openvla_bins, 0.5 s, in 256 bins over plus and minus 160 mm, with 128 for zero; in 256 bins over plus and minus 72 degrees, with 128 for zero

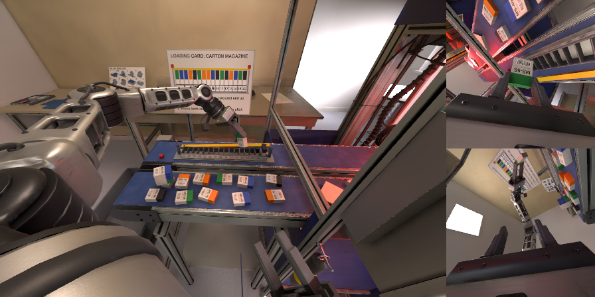R 90 184 284, -41 -74 53, -47 67 58, 57. L 66 -58 602, 68 61 41, -45 -10 89, 43. Base. Head 36 38. Camera 1374, 0 -79 -61

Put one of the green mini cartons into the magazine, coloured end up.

128 128 128 128 128 128 132 189 125 150 173 166 160 89 128 128 128 128 128
